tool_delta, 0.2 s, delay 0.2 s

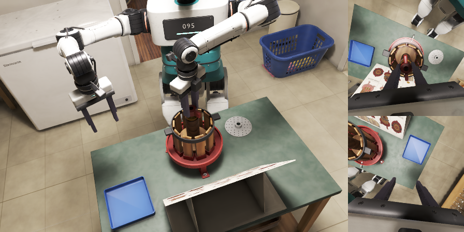R -322 727 651, 0 100 0, -84 0 -54, 72. L -18 755 710, 0 100 1, 67 -1 74, 37. Base. Camera 1035, -8 74 67, 99 11 0

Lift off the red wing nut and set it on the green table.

R500500500 L500499499501500465490 B500500500
